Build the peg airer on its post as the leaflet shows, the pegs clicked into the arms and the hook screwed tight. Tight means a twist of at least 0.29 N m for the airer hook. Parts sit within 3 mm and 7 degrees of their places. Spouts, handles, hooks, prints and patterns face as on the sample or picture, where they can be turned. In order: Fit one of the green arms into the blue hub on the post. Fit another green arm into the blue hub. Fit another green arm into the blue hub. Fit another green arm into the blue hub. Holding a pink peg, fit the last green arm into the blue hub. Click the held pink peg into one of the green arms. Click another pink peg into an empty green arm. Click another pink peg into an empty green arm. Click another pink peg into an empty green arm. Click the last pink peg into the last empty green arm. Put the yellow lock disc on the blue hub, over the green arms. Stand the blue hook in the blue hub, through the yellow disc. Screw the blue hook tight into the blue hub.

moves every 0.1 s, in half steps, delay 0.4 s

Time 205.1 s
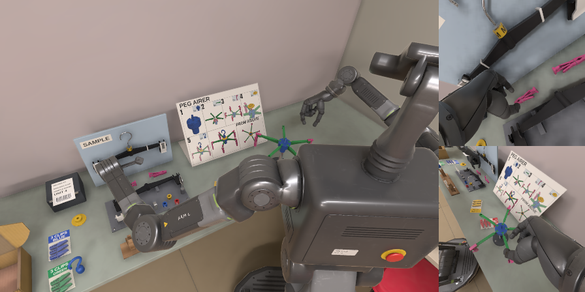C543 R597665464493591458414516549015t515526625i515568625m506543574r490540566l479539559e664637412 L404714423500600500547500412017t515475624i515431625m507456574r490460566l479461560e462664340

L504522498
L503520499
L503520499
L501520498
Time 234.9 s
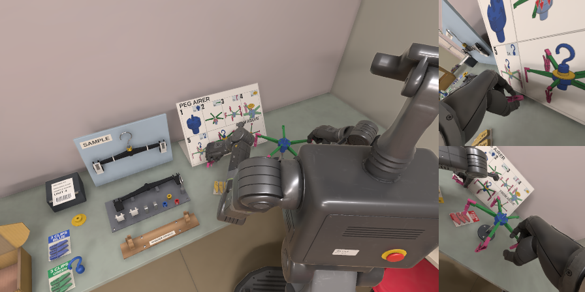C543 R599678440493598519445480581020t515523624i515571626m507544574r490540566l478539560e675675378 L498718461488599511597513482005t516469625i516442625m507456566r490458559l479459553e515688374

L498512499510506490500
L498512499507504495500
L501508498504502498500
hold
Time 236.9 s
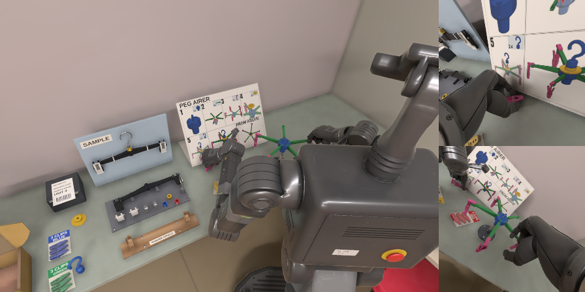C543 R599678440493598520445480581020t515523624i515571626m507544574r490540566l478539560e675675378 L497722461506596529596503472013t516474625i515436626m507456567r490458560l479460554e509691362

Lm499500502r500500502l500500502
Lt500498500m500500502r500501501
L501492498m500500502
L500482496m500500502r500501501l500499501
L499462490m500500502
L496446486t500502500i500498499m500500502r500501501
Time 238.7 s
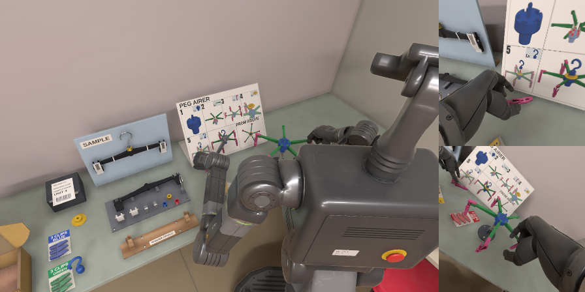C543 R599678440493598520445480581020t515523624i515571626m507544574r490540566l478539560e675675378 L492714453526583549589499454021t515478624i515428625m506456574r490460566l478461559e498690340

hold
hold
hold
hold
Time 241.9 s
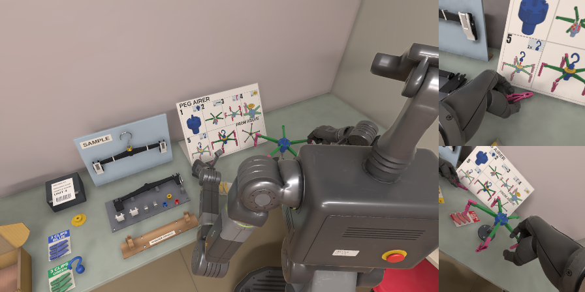C543 R599678440493598520445480581020t515523624i515571626m507544574r490540566l478539560e675675378 L493723454536573558585500447013t516473624i516433625m506456574r490460566l478461559e498690334

Lt499498499i500504499
Lt500494498i501507497m500500499r500500499l501500499
Lt501490497i502511496m500500497r500500497l501500497
Lt501488497i502511497
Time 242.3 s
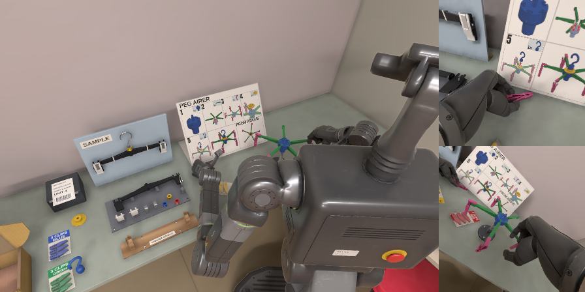C543 R599678440493598520445480581020t515523624i515571626m507544574r490540566l478539560e675675378 L493723454536573558585500447009t516470625i515436626m506456574r490460566l478461559e498690334

Lt500488497m500500497r500500497
Lt499489497m500500497r500500497l501500498
L502500501m500500497l501500498
L502498501m500500497r500500497l500500498
L502492501t500489497m500500497r500500497l500500498
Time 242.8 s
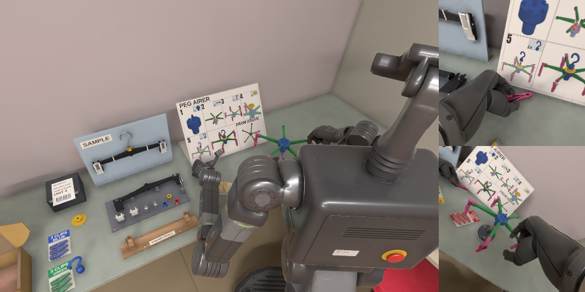C543 R599678440493598520445480581020t515523624i515571626m507544574r490540566l478539560e675675378 L493723454536573558585500447008t516470624i516438625m506456572r490460563l479461557e498690334

L502486501t500491498i501509497m500500497l500500498
L500478500t500495499i500506498m500500497r500499498l500499498e487496502
L500474500t500496499i500505499
L500472500t501495499r499498500l500499500
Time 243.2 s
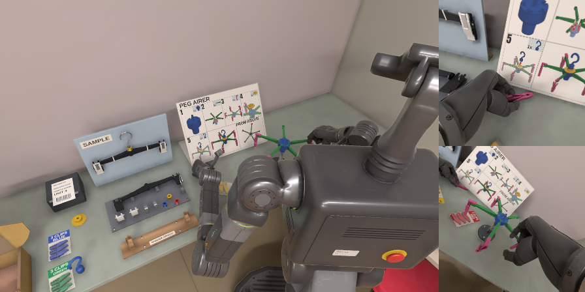C543 R599678440493598520445480581020t515523624i515571626m507544574r490540566l478539560e675675378 L493723454536573558585500447007t516469624i516438626m506456569r490460561l479461555e498690334

L502472501i501504499m500500501
L500480500l500500501
L500488500
L500496500
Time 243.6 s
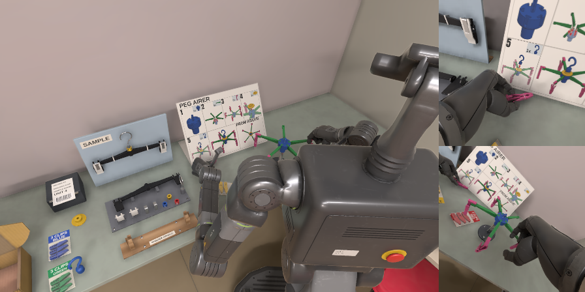C543 R599678440493598520445480581020t515523624i515571626m507544574r490540566l478539560e675675378 L493720454536573558585500447008t515470624i515438626m507456565r490459558l479460552e497689334

hold
hold
L503490502505506503500
L504482505512512507500
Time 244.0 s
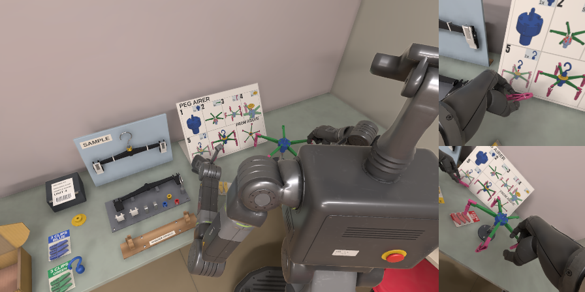C543 R599678440493598520445480581020t515523624i515571626m507544574r490540566l478539560e675675378 L493716454536573558585500447008t516470624i516437626m507456566r490458558l478459553e496689334

L508470514520518509500
L515462525525522512500m500500501r500500501
L525454537528526516500
L531454546527528518500
L536452553526528520500
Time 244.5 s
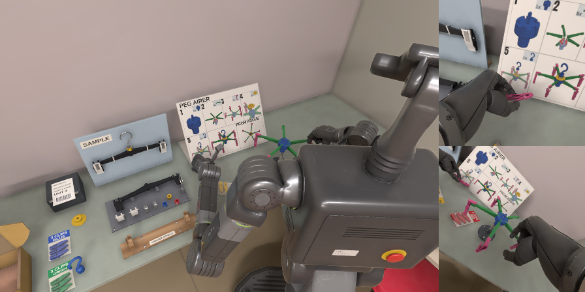C543 R599678440493598520445480581020t515523624i515571626m507544574r490540566l478539560e675675378 L493715454537572559583502445008t516470624i516437626m507456566r490458558l478459553e494688333

L540452558524528519500
L545454561523526520500
L548454560523526520500i500506498
L553456561522526522500t501495499
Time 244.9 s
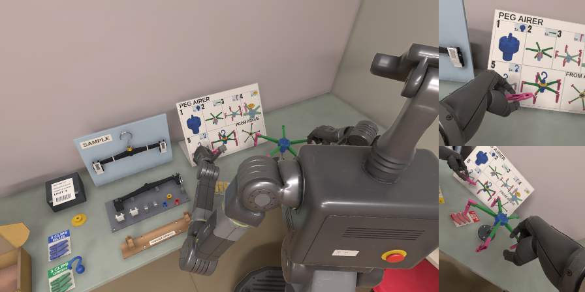C543 R599678440493598520445480581020t515523624i515571626m507544574r490540566l478539560e675675378 L497706461540565564571522433008t516470624i516437626m507456567r490458559l478459553e489686335

L553458561522528522500
L554460559519528523500i500505499
L556462555518526524500t501493498m500500499r500500499
L558464552518526524500t501492498i501507498
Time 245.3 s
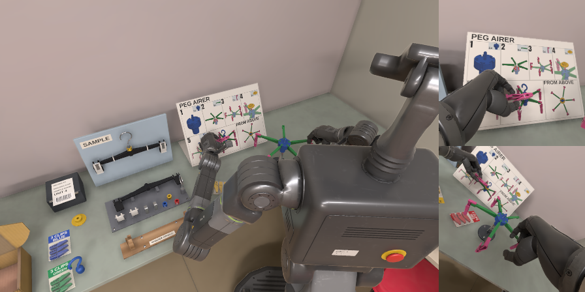C543 R599678440493598520445480581020t515523624i515571626m507544574r490540566l478539560e675675378 L505698471543561566556539427008t516470624i516437626m507456567r490458559l478459553e485684346

L557468549517526526500t501492498i501509498m500500498r500499498l500499499
L557470545517526526500t501491498i502510497m500499498r500499498l500499498
L559470541517526526500t501490497i502511497m500499498r500499498
L560474537516526528500t501489497
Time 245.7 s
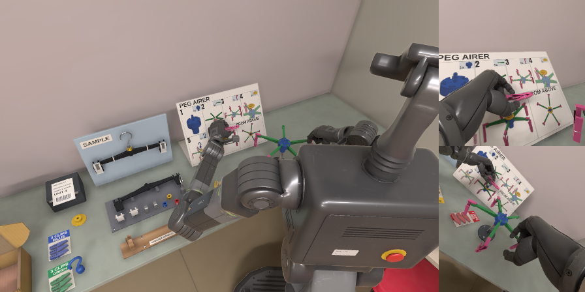C543 R599678440493598520445480581020t515523624i515571626m507544574r490540566l478539560e675675378 L516690485546559566532558425008t516470624i515437626m507456567r490458559l478459553e480679360

L557476533516526528500t500490497i501510497m500500499
L557480529515526530500t500489497i501511497m500500499r500500499
L556482523515526530500
L553484519515524530500
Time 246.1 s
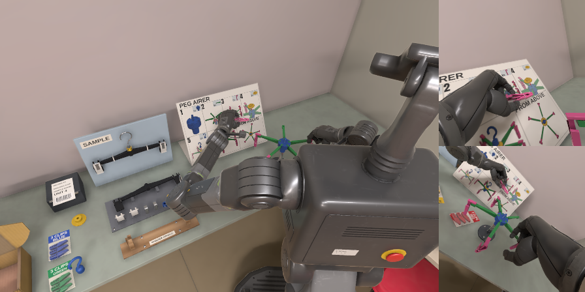C543 R599678440493598520445480581020t515523624i515571626m507544574r490540566l478539560e675675378 L527684494547560565507570429008t516469624i516438626m507455564r490457557l478459552e478672374

L554486515515524530500
L554488511514524531500t501493498i501508497
L553490508513524533500t501496499i501505498m500500501r500500501
L549492503513524533500m500501502l501500501
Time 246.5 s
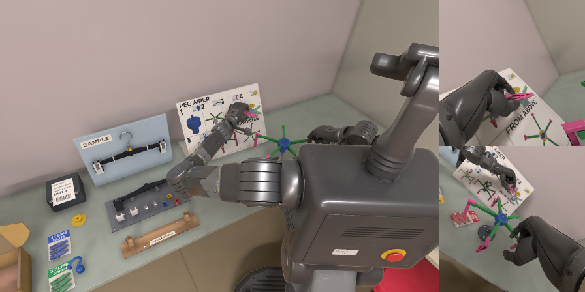C543 R599678440493598519445480581020t515523624i515571626m507544574r490540566l478539560e675675378 L537681500546562563484576437008t516469624i515438626m507455563r490457556l478459551e477662387

L548494500514524531500t500495499i500504499m500501503r500501502l501501502
L546496497514524531500r500501502
L548498493511524532500
L542500492511522532500i501505499l500500501
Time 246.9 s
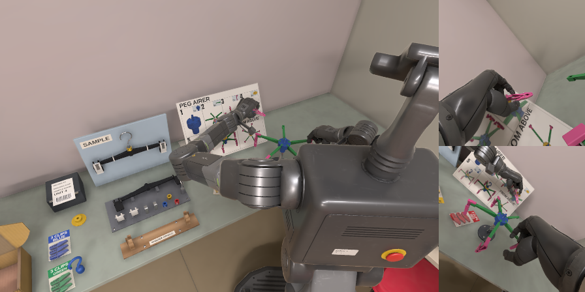C543 R599678440493598519445480581020t515523624i515571626m507544574r490540566l478539560e675675378 L548679504542566562456575450008t516470624i515438625m507455563r490457556l478459551e479653397

L541502489513522533500
L540504486513522533500
L539502485512522535500
L535504483512520535500
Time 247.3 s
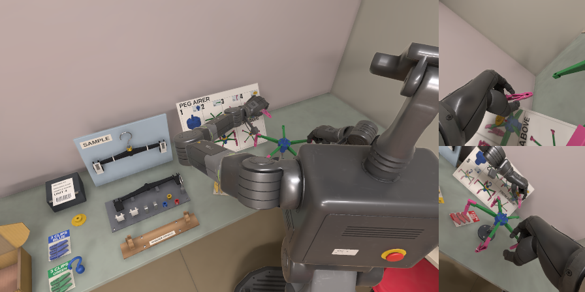C543 R599678440493598519445480581020t515523624i515571626m507544574r490540566l478539560e675675378 L556679504538569562436568464008t516470624i515437625m507456566r490458559l479459553e481644404

L535506483512520535500
L532508481512520535500
L532506481512522535500
L528508479512520535500
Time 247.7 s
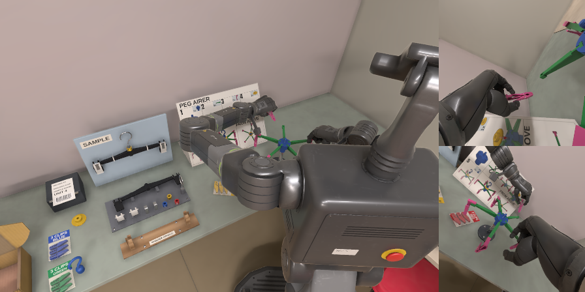C543 R599678440493598519445480581020t515523624i515571626m507544574r490540566l478539560e675675378 L564680502530572562416551482008t516470624i516437626m507456566r490458559l478459554e485634410

L526508478510520534500
L525510477512520535500
L525512477511518532500
L527522469507512520500
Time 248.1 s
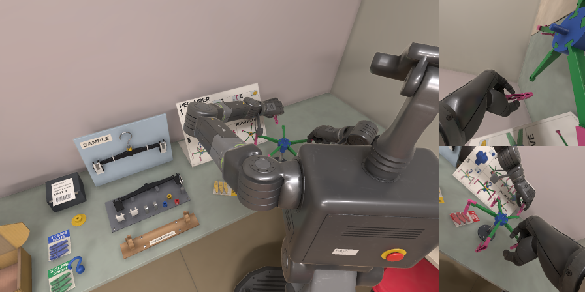C543 R599678440493598519445480581020t515523624i515571626m507544574r490540566l478539560e675675378 L570682500523573564406533496008t516470624i516437626m507456566r490458559l478459554e490624415

L530528464
L521524473
L511510485
hold
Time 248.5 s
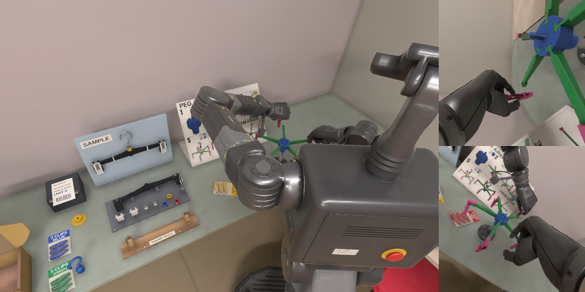C543 R599678440493598519445480581020t515523624i515571626m507544574r490540566l478539560e675675378 L575685496514572568401507512008t516470624i516437626m507456566r490458559l478459554e497614419

hold
hold
hold
hold
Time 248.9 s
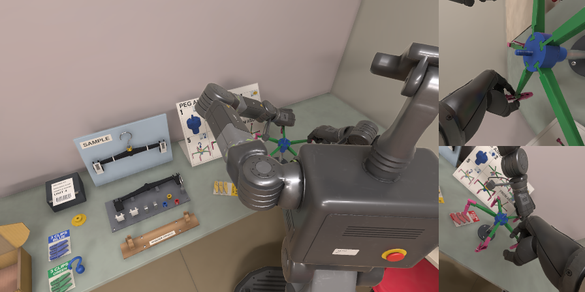C543 R599678440493598519445480581020t515523624i515571626m507544574r490540566l478539560e675675378 L580689491513572568401504514008t516470624i516437626m507456566r490458559l478459554e500613420

L498496496
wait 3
L499498497502500501500
L498500496503500502500
L499502495507500504500
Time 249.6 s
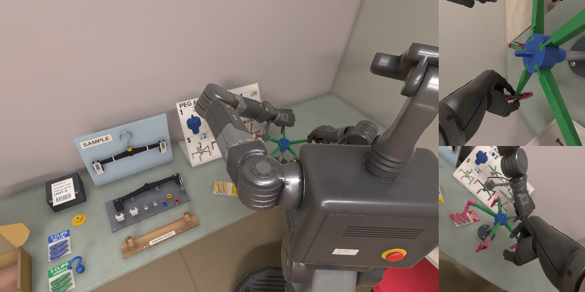C543 R599678440493598519445480581020t515523624i515571626m507544574r490540566l478539560e675675378 L579689491513572568401504514008t516470624i516437626m507456566r490458559l478459554e499613420

L498506496
L499508497
L499510497
L499512497
L499512497
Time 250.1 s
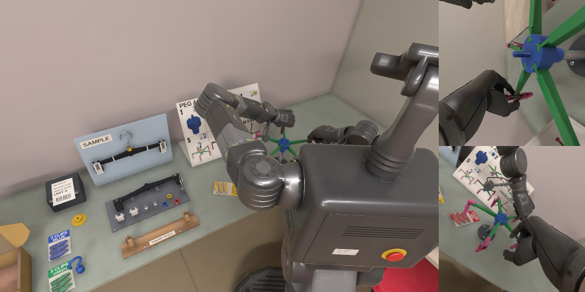C543 R599678440493598519445480581020t515523624i515571626m507544574r490540566l478539560e675675378 L579689491512571570401502514008t516470624i516437626m507456566r490458559l478459554e499613420

L499510497
L499508497
hold
L501502498
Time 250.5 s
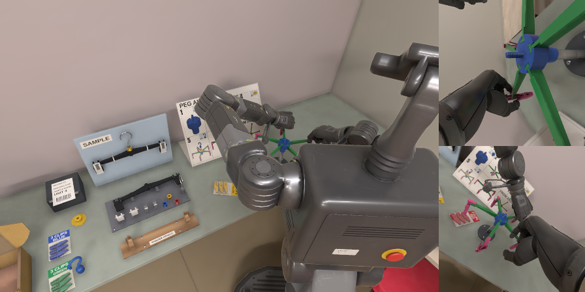C543 R599678440493598519445480581020t515523624i515571626m507544574r490540566l478539560e675675378 L579692490511570570401502514008t516470624i516437626m507456566r490458559l478459554e499615420

hold
hold
hold
Lt500498499i500503499
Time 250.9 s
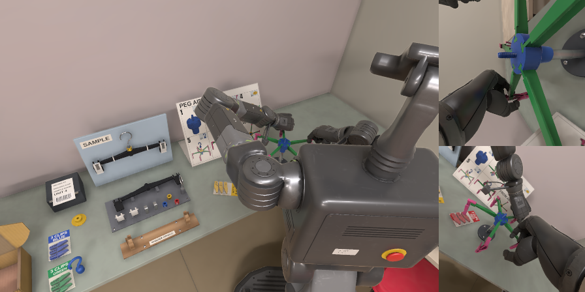C543 R599678440493598519445480581020t515523624i515571626m507544574r490540566l478539560e675675378 L579694490511570570401502514008t516470624i516437626m507456566r490458559l478459554e499617420

Lt500499500i500501500
Lt500501500i500499500
Lt500502500i500498500
Lt500502500i500498500
Lt500503500i500497500
Lt500503500i500496500m500500502r500500502l500500502
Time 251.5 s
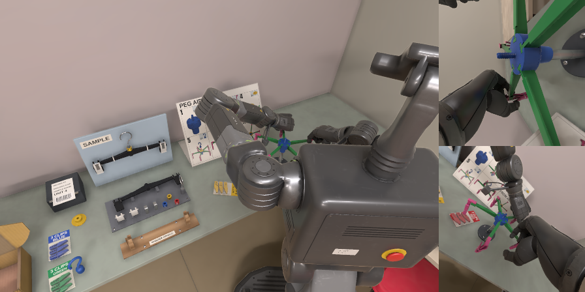C543 R599678440493598519445480581020t515523624i515571626m507544574r490540566l478539560e675675378 L579694491511570570401502514009t516470624i515437626m507456566r490458559l478459554e500617420

Lm500502504r500500503
Lm500501504r500500503
Lm499500505l500500502
Lr500500502
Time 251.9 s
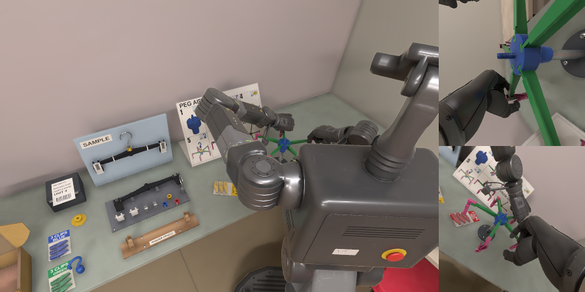C543 R599678440493598519445480581020t515523624i515571626m507544574r490540566l478539560e675675378 L579694490511570570401502514012t516472624i515434626m507456566r490458559l478459554e500617420

Lr500500502l500500502
L500498500495500501500t499500500m500500502r500500502
L500498504479498504500
L502496508466498506500r500501501e545472514
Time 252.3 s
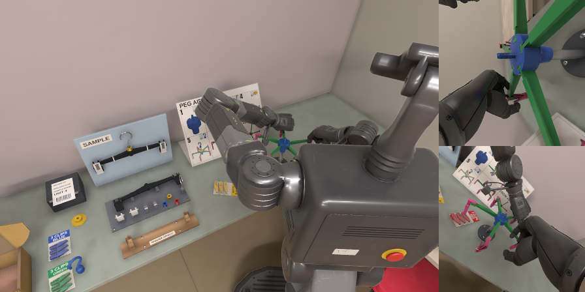C543 R599678440493598519445480581020t515523624i515571626m507544574r490540566l478539560e675675378 L579694490511570570401502514016t516475624i515431626m507457571r490458562l478459556e500617420

L501494510459498506500r500501501l501501501
L500496507466498506500
L500492504482498503500r500501501
Ll500501501
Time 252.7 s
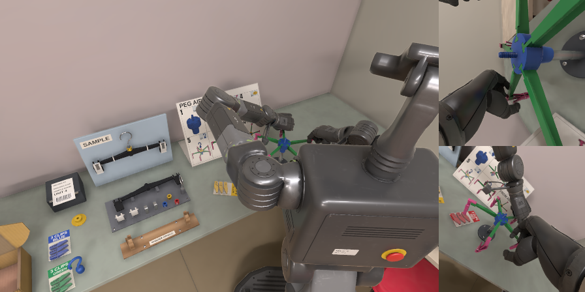C543 R599678440493598519445480581020t515523624i515571626m507544574r490540566l478539560e675675378 L579694491510574567401501514016t515475624i516431626m506457574r490458564l478460558e502615421

hold
L499498497t500495500i499506500
L499498497500500500500
Li500506500
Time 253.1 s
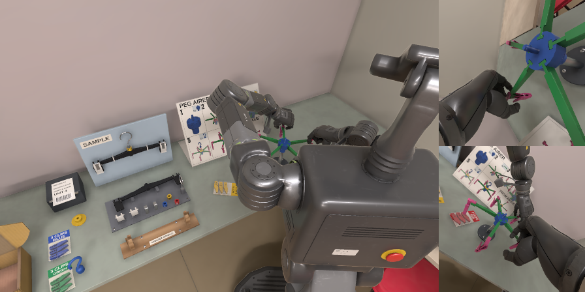C543 R599678440493598519445480581020t515523624i515571626m507544574r490540566l478539560e675675378 L579694492507587549401501513016t515475624i516431626m506457574r490460565l479460559e509612423

L501498498t500496500i501507500
Lt500501500i500503499
Lt501487496i502515495m500500499r500500499l501499499
Lt503471488i505528487m500500497r500500497l501500497
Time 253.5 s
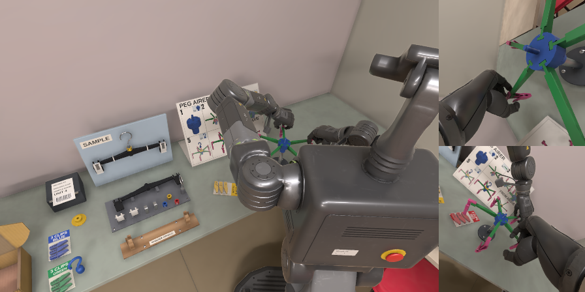C543 R599678440493598519445480581020t515523624i515571626m507544574r490540566l478539560e675675378 L579694492507587549401501512012t515472624i515433626m506457574r490460566l478461560e509612423

Lt506459479i508537479
Lt506461480m500500497r500500497l501500497
Li507538479m500500497r500500497l501499497
Lm500500497
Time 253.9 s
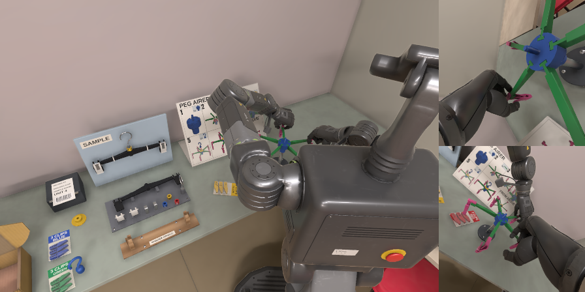C543 R599678440493598519445480581020t515523624i515571626m507544574r490540566l478539560e675675378 L579694492507587549401501512008t515471624i515439625m506457574r490460566l478461559e510612423

Lt506463481i508538478m500500497r500500497l500500498
Lm500500497r500500497l500500498
hold
L499500497m500500497r500499498l500499498
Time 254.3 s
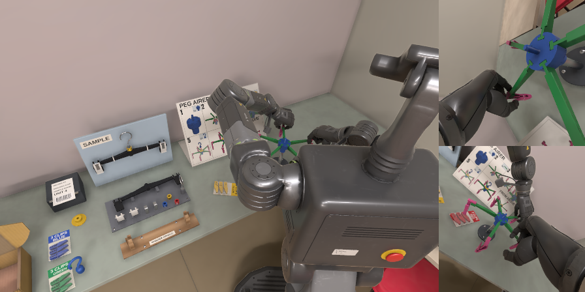C543 R599678440493598519445480581020t515523624i515571626m507544574r490540566l478539560e675675378 L579694492507587549401501512005t515468623i516439625m506456570r490460562l479461556e510612423

L499504497
L499508497
L499510497m500499498r499499499l500499499
L499512497
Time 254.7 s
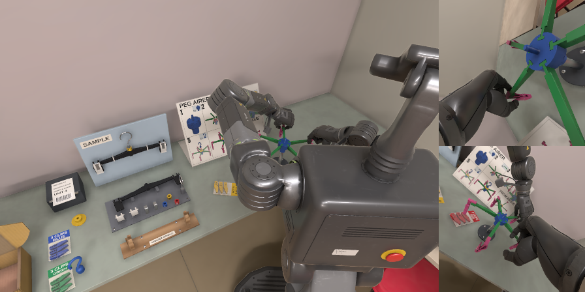C543 R599678440493598519445480581020t515523624i515571626m507544574r490540566l478539560e675675378 L579694492507587549401501512005t515467623i516439625m506456567r490460559l479460553e510612423

L500512496
L499512495r500499499
L498516496
L498520496
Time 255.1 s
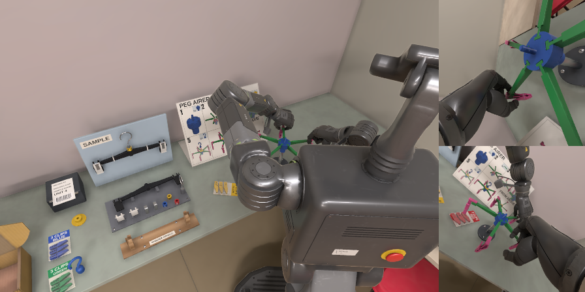C543 R599678440493598519445480581020t515523624i515571626m507544574r490540566l478539560e675675378 L579696492507587549401501512005t515467623i515439625m506456564r490459557l479459552e510613423

L498524496
L498522496
L498518496
L497526498
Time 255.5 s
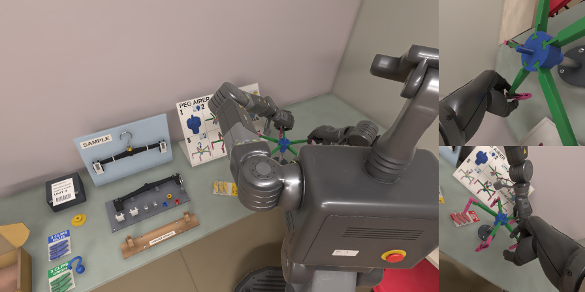C543 R599678440493598520445480581020t515523624i515571626m507544574r490540566l478539560e675675378 L579697492507587550401501512005t514467623i515439625m506455563r490458556l478459551e510614423

L498530496
L499500502500500500500
L498502499497502501500
hold
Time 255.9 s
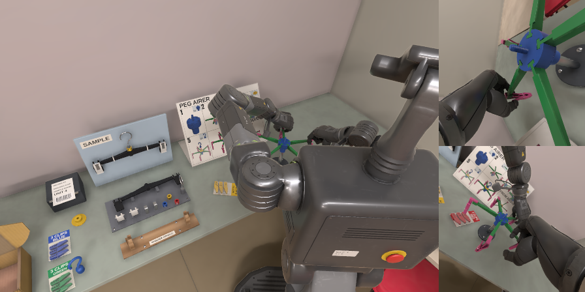C543 R599678440493598520445480581020t515523624i515571626m507544574r490540566l478539560e675675378 L579698492507586550401502512005t514467623i515439625m506455563r490458556l478459551e510616423

hold
L498510496499500502500
Lt505464481r500499499
Lt505468485i507534483
